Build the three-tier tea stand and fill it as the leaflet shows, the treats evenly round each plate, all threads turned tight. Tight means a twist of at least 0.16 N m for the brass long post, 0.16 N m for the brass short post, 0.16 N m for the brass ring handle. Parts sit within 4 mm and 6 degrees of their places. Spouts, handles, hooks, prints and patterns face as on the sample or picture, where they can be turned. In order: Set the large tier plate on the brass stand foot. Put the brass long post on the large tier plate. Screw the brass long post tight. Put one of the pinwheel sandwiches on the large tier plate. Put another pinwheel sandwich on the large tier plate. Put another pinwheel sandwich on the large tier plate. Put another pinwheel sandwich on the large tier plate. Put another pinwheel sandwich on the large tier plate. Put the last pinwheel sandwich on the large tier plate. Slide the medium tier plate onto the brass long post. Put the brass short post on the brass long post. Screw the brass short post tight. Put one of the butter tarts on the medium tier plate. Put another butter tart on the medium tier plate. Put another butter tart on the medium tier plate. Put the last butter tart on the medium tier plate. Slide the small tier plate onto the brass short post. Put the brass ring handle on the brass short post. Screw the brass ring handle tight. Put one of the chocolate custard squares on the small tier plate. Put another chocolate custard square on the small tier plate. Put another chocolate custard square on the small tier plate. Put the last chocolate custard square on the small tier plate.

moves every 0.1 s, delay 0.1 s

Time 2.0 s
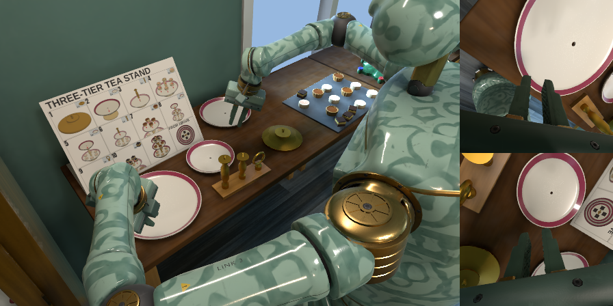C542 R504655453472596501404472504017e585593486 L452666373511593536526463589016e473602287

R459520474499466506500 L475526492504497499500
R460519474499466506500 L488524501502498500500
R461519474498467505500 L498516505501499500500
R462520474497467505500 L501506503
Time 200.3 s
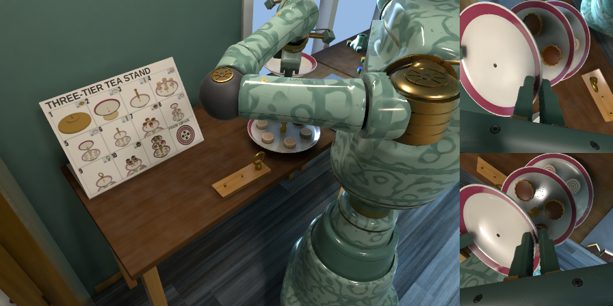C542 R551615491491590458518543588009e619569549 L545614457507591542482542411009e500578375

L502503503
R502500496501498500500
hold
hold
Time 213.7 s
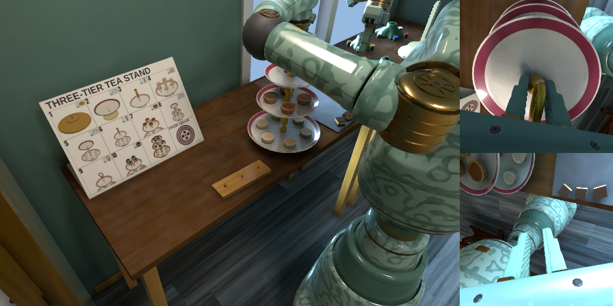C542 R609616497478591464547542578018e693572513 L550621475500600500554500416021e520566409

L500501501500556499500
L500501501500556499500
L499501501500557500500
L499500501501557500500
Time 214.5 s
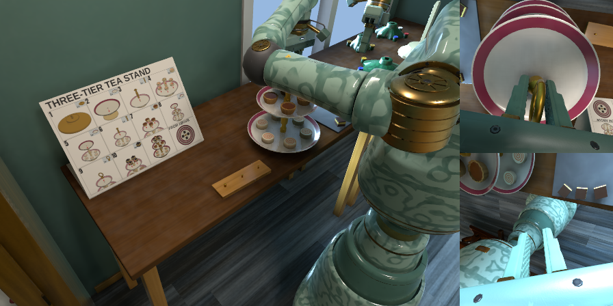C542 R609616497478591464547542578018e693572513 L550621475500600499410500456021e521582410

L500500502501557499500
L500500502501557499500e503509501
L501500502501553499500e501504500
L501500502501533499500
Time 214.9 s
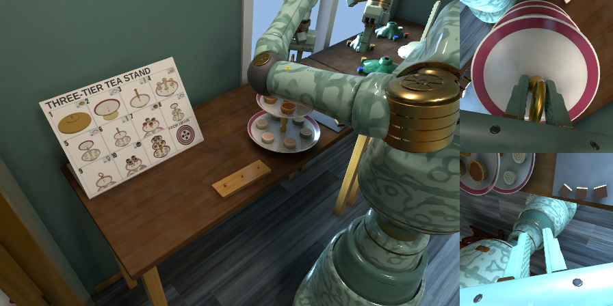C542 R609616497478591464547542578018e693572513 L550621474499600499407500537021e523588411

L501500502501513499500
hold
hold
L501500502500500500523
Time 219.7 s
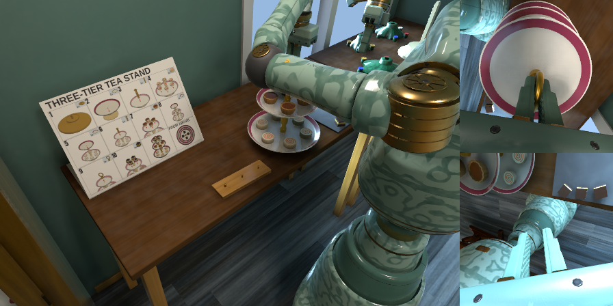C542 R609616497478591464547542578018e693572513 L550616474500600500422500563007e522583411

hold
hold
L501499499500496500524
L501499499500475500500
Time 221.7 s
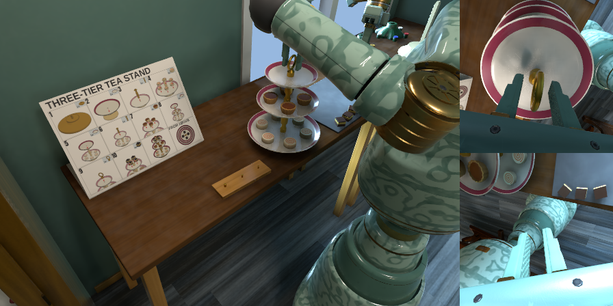C542 R609616497478591464547542578018e693572513 L550616475500600500578500437027e523551408

hold
hold
L500500500500505500500
L500500500500526500500
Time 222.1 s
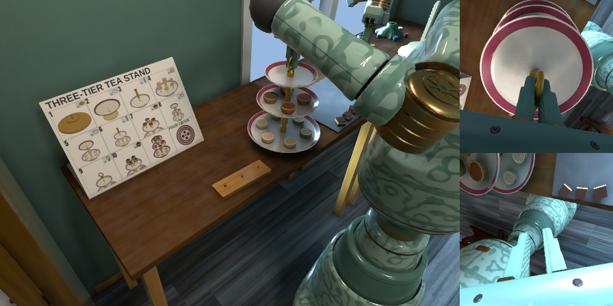C542 R609616497478591464547542578018e693572513 L550616475500600500577500437007e523551408

L500500500500548500500
L500500500500558500500
L500500500500560500500
L500500500500560499500
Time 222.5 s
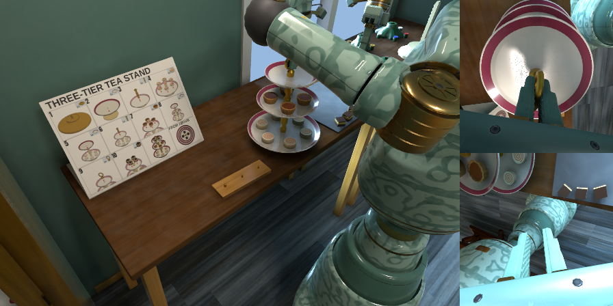C542 R609616497478591464547542578018e693572513 L550616475500600500519500402007e521557408

L500500500500560499500
L500500500500560499500
L500500500500560499500
L500500500500560499500
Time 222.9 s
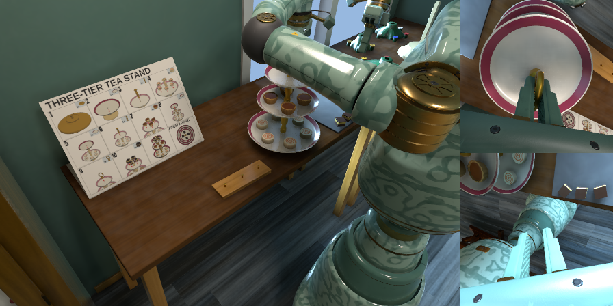C542 R609616497478591464547542578018e693572513 L550616475500600500435500424007e520567409

L500500499500559500500
L500500499500560500500
L500500500500560499500
L500500499500560499500
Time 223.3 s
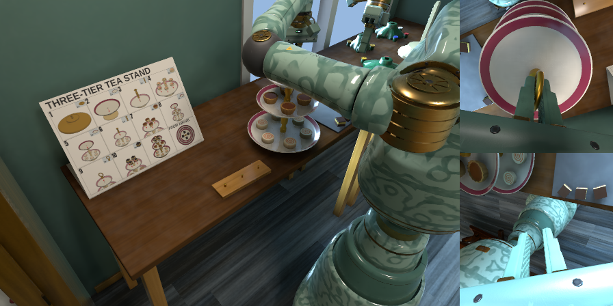C542 R609616497478591464547542578018e693572513 L550616475500600500400500504007e520576410

L500500499500556500500
L500500500500535500500
hold
hold
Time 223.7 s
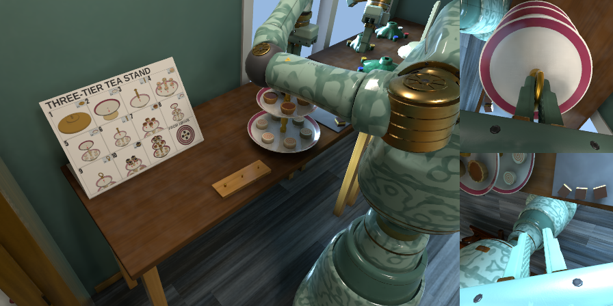C542 R609616497478591464547542578018e693572513 L550616475500600500422500563007e522583411

hold
L500500499500500500537
hold
hold
hold
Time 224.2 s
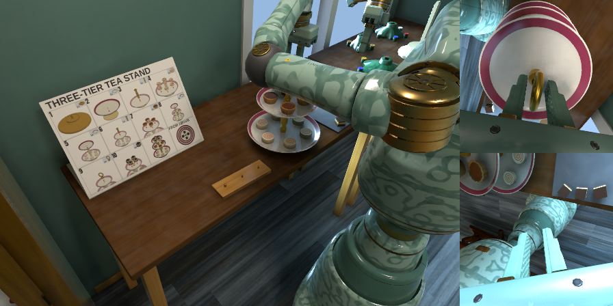C542 R609616497478591464547542578018e693572513 L550616475499600500422500563040e522583411

L501500500500487500524
L500500500500463500500
L500499500500446500500
L500499499500441500500
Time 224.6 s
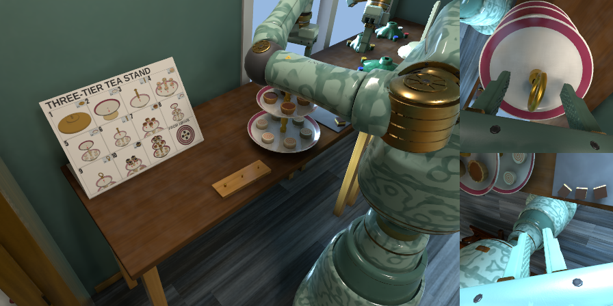C542 R609616497478591464547542578018e693572513 L550616475500600500409500542068e522580411

L500499499501440500500e496482497
L500499499501440500500
L500499500500440500500
L500499500499441500500
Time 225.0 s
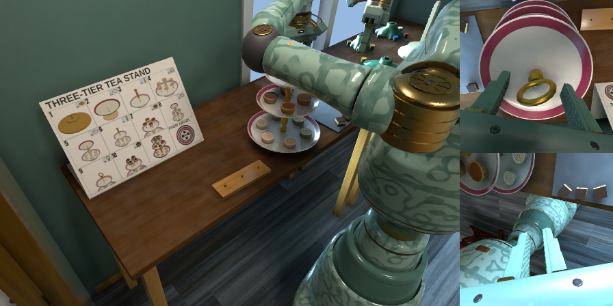C542 R609616497478591464547542578018e693572513 L550616475500600500411500455068e520572409

L501499499500440500500
L501499499500440501500
L500499499500441500500
L500500500500441500500
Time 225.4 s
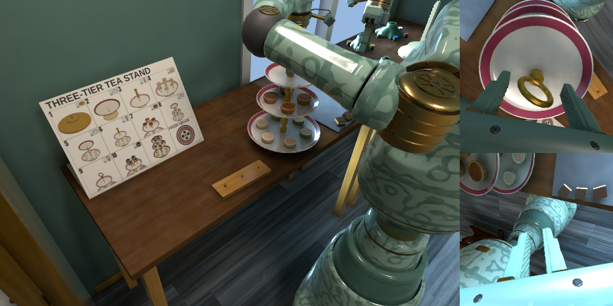C542 R609616497478591464547542578018e693572513 L550616475500600500480500402068e520562408

L500500500500440500500
L500499499500440500500
L500499499500454500460
L500499499500478500460
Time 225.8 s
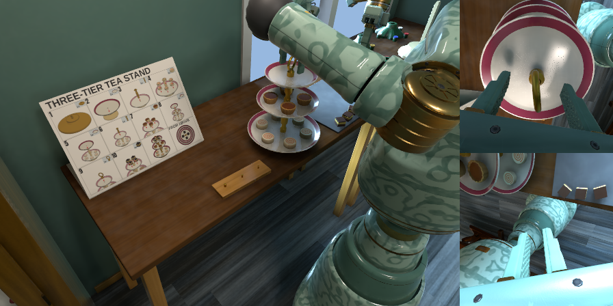C542 R609616497478591464547542578018e693572513 L550616475500600500564500423068e522553408

L501499500500494500460
L500499500500500500468
hold
hold
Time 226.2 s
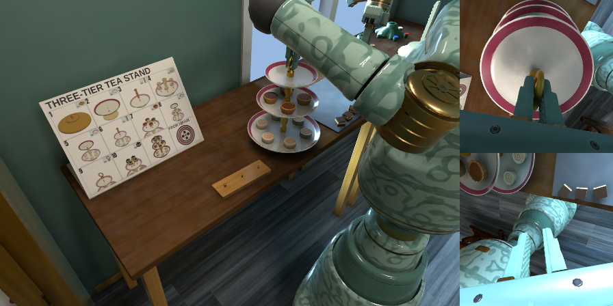C542 R609616497478591464547542578018e693572513 L550616475500600500578500437007e523551408

L500500500500514500500
L500500500500537500500
L500500499500554500500
L500500499500560499500
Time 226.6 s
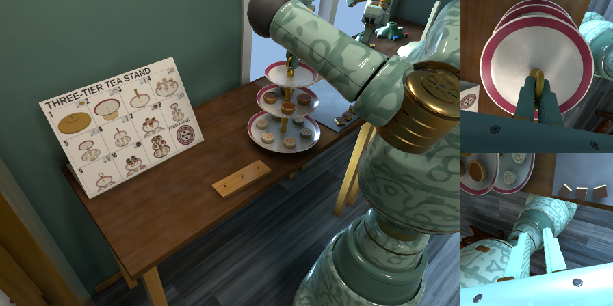C542 R609616497478591464547542578018e693572513 L550616475500600500559500420007e522554408

L500500500500560499500
L500500500500559499500e498520503
L500500499500559499500
L500500499500560499500
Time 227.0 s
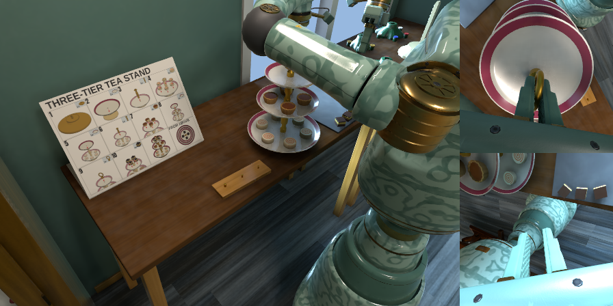C542 R609616497478591464547542578018e693572513 L550616475500600500474500403007e520563408

L500500499500560499500
L500500499500560500500
L500500499500560500500
L500500499500560499500
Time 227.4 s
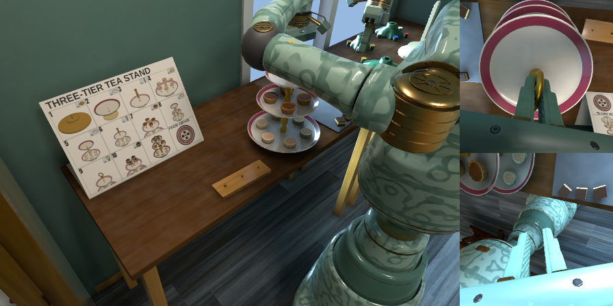C542 R609616497478591464547542578018e693572513 L550616475500600500408500460007e520572409

L500500499500560499500
L500500499500560500500
L500500499500546500500
L500500499500522500500
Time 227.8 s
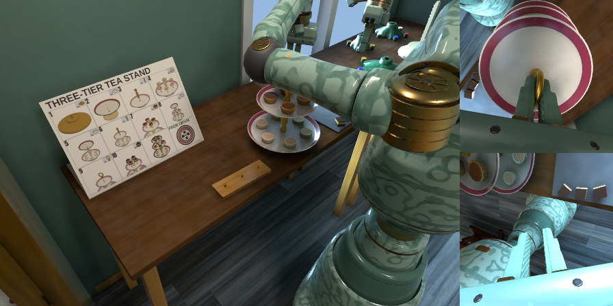C542 R609616497478591464547542578018e693572513 L550616475500600500412500547007e522581410

hold
hold
L500500499500500500537
hold
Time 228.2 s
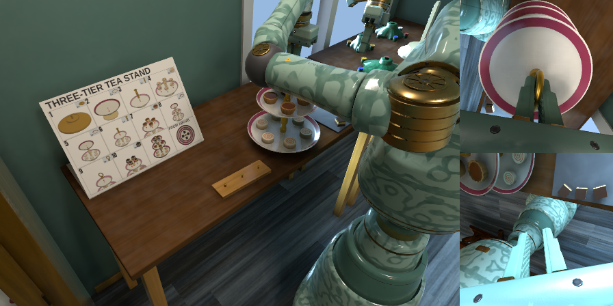C542 R609616497478591464547542578018e693572513 L550616475499600500423500563007e522583411

hold
hold
L501500500500495500524
L500500500500475500500
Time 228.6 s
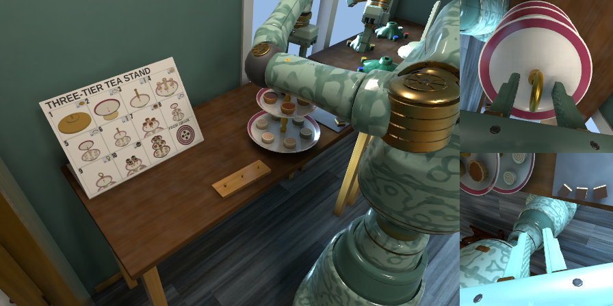C542 R609616497478591464547542578018e693572513 L550616475499600500423500563044e522583411

L500500500500453500500
L500499499500442500500e495483496
L500499499500440500500
L501499499500440500500
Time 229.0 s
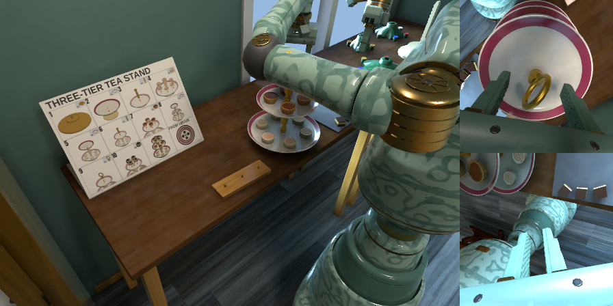C542 R609616497478591464547542578018e693572513 L550616475500600500400500510068e521577410

L500499500500440500500
L500499500500441500500
L500499499500440501500
L500499499500440501500
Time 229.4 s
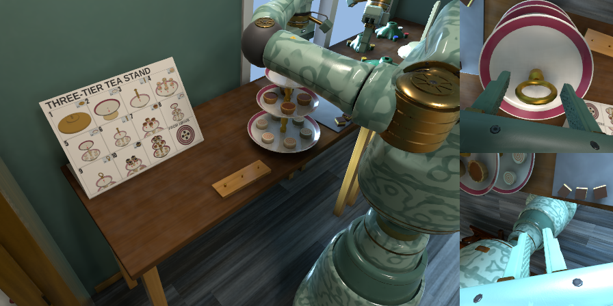C542 R609616497478591464547542578018e693572513 L550616475500600500430500428068e520568409

L500499499500441500500
L500499500500441500500
L500499500500440500500
L501499499500440500500
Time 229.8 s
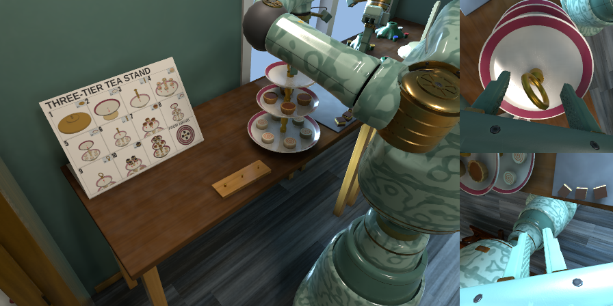C542 R609616497478591464547542578018e693572513 L550616475500600500512500401068e521559408

L501499499500445500460
L500499500500465500460
L500500500500487500460
L500500499500498500468
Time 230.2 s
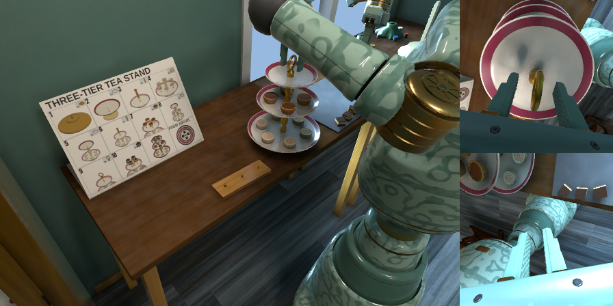C542 R609616497478591464547542578018e693572513 L550616475500600500577500436032e523552408

hold
hold
L500499500500505500500
L500499500500526500500
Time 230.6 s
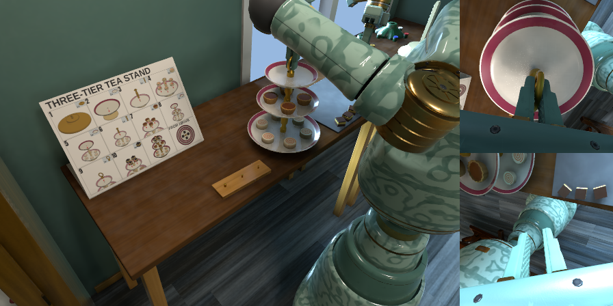C542 R609616497478591464547542578018e693572513 L550616475500600500578500437007e523551408

L500499499500548500500
L500499499500558500500
L500499499500559499500
L500500499500559499500
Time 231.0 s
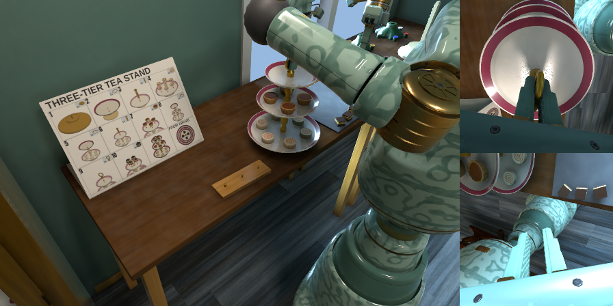C542 R609616497478591464547542578018e693572513 L550616475500600500529500404007e521558408

L500500499500560499500
L500500499499560499500
L501500499499560499500
L501500499500560499500
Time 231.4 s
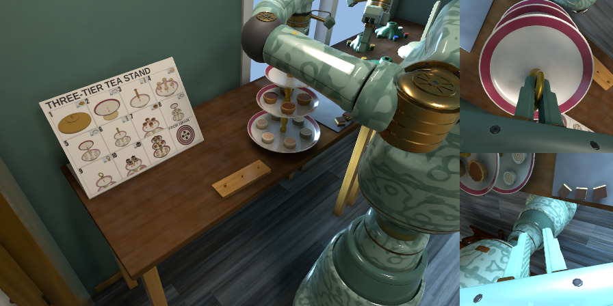C542 R609616497478591464547542578018e693572513 L550616475500600500444500417007e520568409

L500500499499560499500
L500500499499560500500
L500500499500559500500
L500500499500560500500
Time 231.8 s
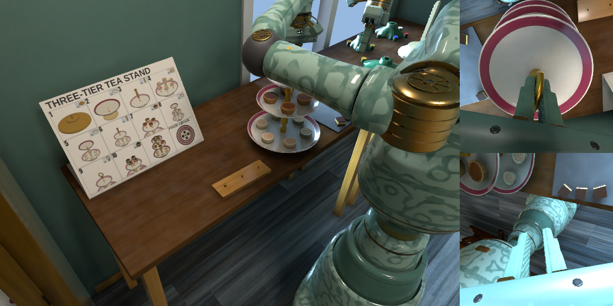C542 R609616497478591464547542578018e693572513 L550616475500600500400500492007e520577410

L500500499500556500500
L500500499500535500500
hold
hold
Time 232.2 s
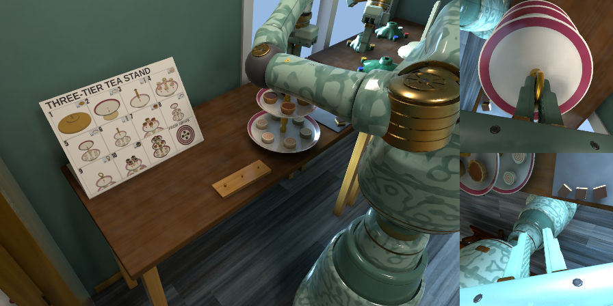C542 R609616497478591464547542578018e693572513 L550616475500600500422499562007e522583411

L500500499500500500500
L500500499500500500537
hold
hold
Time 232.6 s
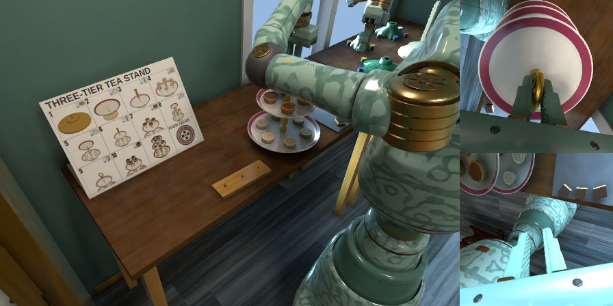C542 R609616497478591464547542578018e693572513 L550616475500600500423499563028e522583411

hold
L501499500500496500524
L500499500500475500500
L500499500500453500500
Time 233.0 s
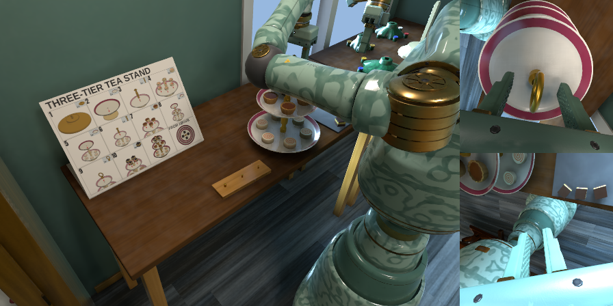C542 R609616497478591464547542578018e693572513 L550616475500600500421499562068e522583411

L500499499500442500500
L500500499500440500500
L500500499500440500500
L500499500500440500500
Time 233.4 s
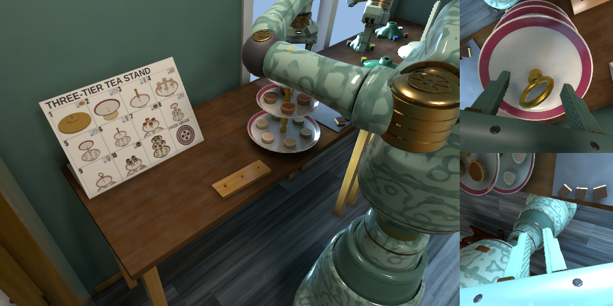C542 R609616497478591464547542578018e693572513 L550617475500600500401500488068e520575410

L500499500500440500500
L501499499500440500500
L500499499500441500500
L500499499500440500500
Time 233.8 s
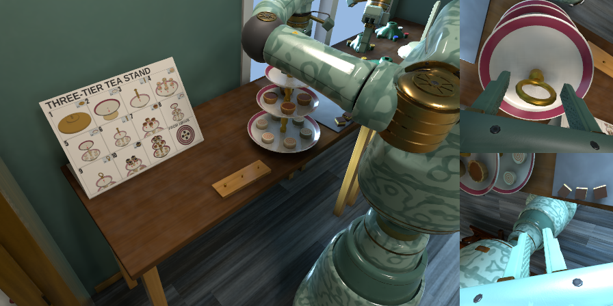C542 R609616497478591464547542578018e693572513 L550617475500600500448500415068e520565409

L500499500500440500500
L500499500500440501500
L501499499500441500500
L501499499500445500460
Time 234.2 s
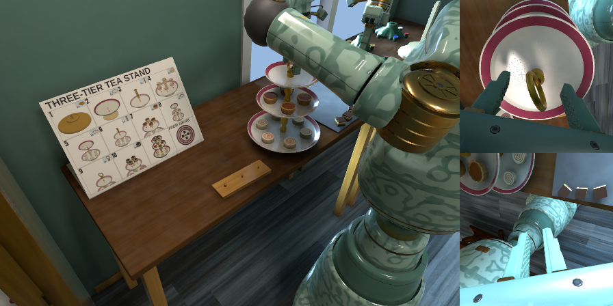C542 R609616497478591464547542578018e693572513 L550616475500600500535500406068e521556408

L500499499499465500460
L500499500500487500460
L500500500500498500472
L500500499500501500500
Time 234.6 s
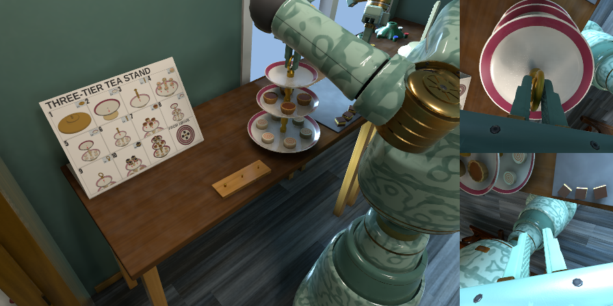C542 R609616497478591464547542578018e693572513 L550616475500600500578500437010e523551408

hold
L500500500500505500500
L500500500500525500500
L500500500500547500500
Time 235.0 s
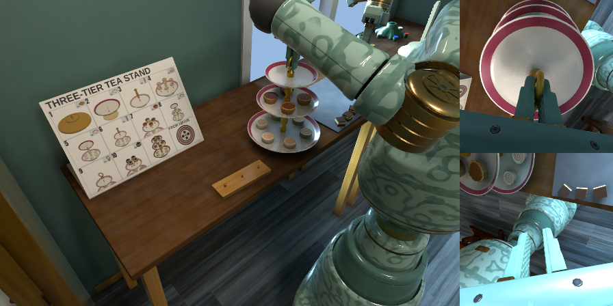C542 R609616497478591464547542578018e693572513 L550616475500600500576500435007e523551408

L500500500500558499500
L500500500500560499500
L500500500500560499500
L500500500500560499500
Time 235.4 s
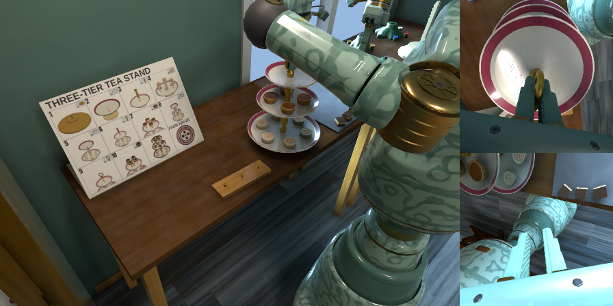C542 R609616497478591464547542578018e693572513 L550616475500600500508500400007e520560408

L501500499500560499500
L501500500500560499500
L501500500499560499500
L501500499499560500500
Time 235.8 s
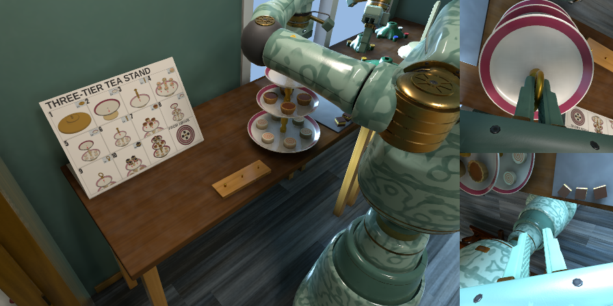C542 R609616497478591464547542578018e693572513 L550616475500600500427500432007e520570409

L500500500500559500500
L500500500500560499500
L500500500500560500500
L500500500500556500500
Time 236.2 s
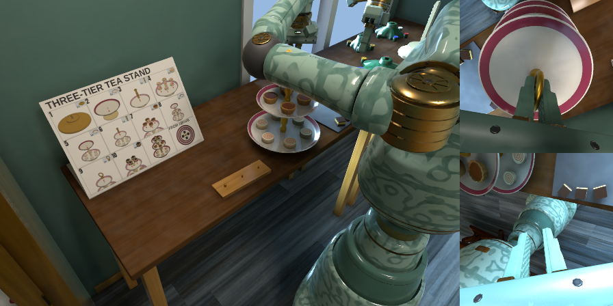C542 R609616497478591464547542578018e693572513 L550616475500600500401500514007e521578410

L500500500500535500500
L500500500500512500500
L500500500500502500500
hold
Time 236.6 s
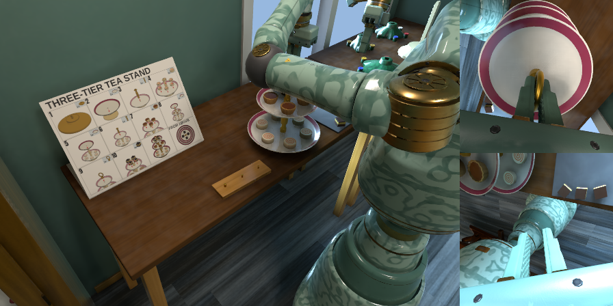C542 R609616497478591464547542578018e693572513 L550616475500600500422500563007e522583411

hold
L500500500500499500537
hold
hold
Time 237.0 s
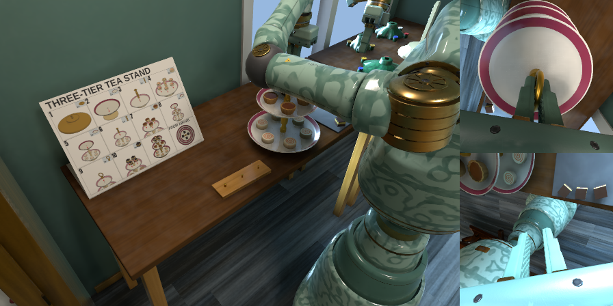C542 R609616497478591464547542578018e693572513 L550616475500600500423500563007e522583411

hold
L501500499500496500524
L501500499500476500500
L500499499500453500500
